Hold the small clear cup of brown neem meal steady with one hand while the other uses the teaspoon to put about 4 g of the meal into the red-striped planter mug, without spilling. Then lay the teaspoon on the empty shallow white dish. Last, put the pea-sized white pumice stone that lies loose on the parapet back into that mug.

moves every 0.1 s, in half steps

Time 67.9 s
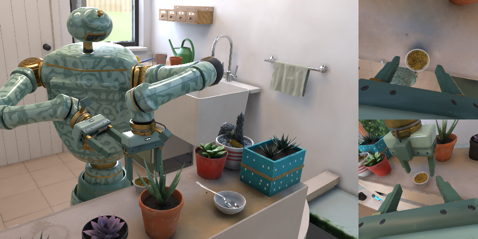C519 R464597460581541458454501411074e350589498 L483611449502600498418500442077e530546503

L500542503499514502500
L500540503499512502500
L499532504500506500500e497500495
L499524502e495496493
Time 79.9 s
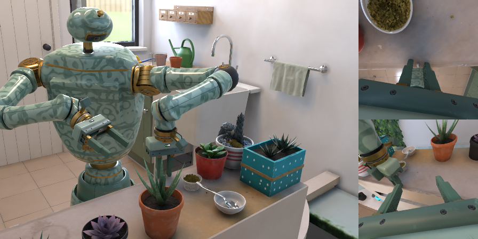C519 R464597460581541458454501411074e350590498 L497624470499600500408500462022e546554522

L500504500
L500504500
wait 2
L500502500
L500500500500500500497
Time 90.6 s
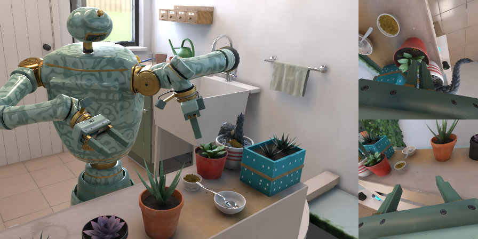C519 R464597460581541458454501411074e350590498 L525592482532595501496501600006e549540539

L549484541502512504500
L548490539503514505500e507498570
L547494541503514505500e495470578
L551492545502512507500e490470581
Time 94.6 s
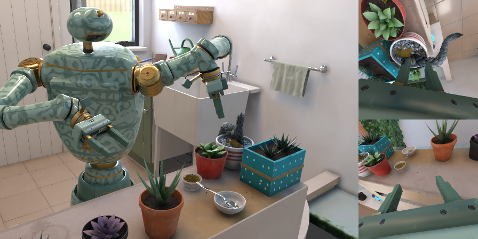C519 R464597460581541458454501411074e350590498 L543582504531595501496500600030e546533573

L479446548
L483456541
L488466532
L494482519
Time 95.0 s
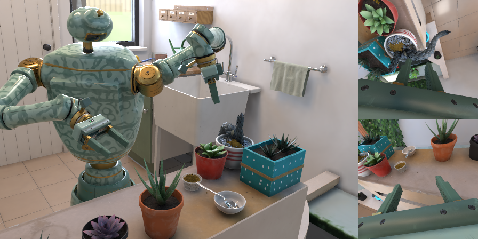C519 R464597460581541458454501411074e350590498 L539571514531595501496501600030e541528582

hold
hold
hold
hold
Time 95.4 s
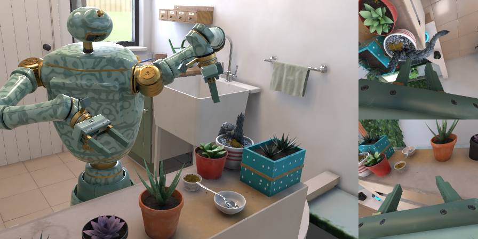C519 R464597460581541458454501411074e350590498 L539571514531595501496500600030e541528583

hold
hold
hold
hold
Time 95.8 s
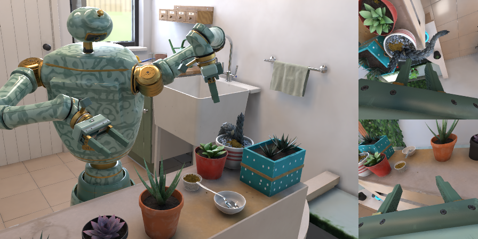C519 R464597460581541458454501411074e350590498 L539571514531595501496500600030e541528582

hold
hold
hold
hold
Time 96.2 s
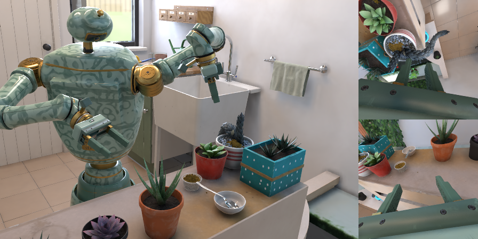C519 R464597460581541458454501411074e350590498 L539571514531595501496500600030e541528582

hold
hold
hold
hold
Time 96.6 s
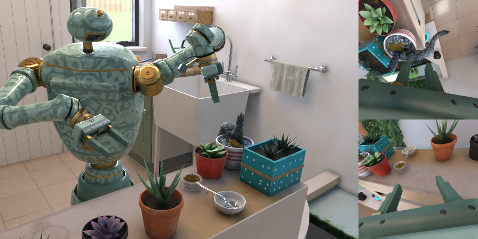C519 R464597460581541458454501411074e350590498 L539571514531595501496500600030e541528582

hold
hold
hold
hold
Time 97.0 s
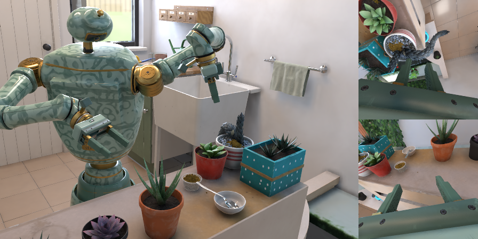C519 R464597460581541458454501411074e350590498 L539571514531595501496500600030e541528582

hold
hold
hold
hold
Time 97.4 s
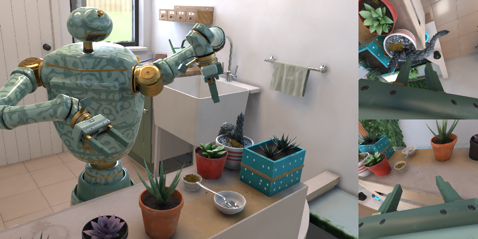C519 R464597460581541458454501411074e350590498 L539571514531595501496500600030e541528582

hold
hold
hold
hold
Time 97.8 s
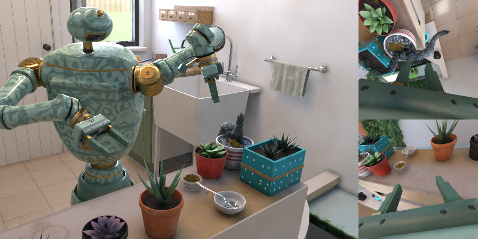C519 R464597460581541458454501411074e350590498 L539571514531595501496500600030e541528582

hold
hold
hold
hold
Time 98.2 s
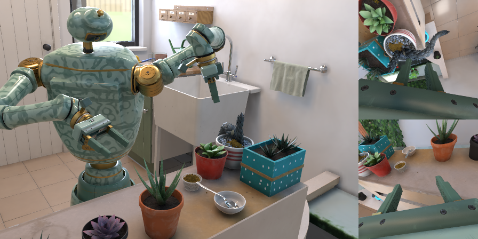C519 R464597460581541458454501411074e350590498 L539571514531595501496500600030e541528582

hold
hold
hold
hold
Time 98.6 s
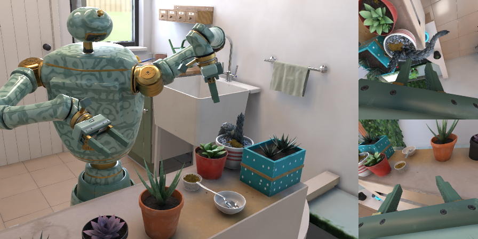C519 R464597460581541458454501411074e350590498 L539571514531595501496500600030e541528582

hold
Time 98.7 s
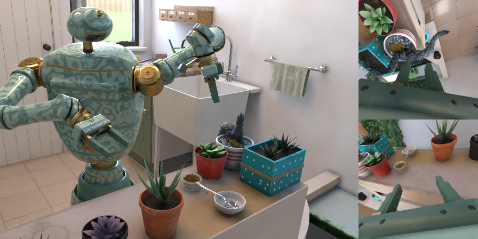C519 R464597460581541458454501411074e350590498 L539571514531595501496500600030e541528582

hold
hold
hold
hold
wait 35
done
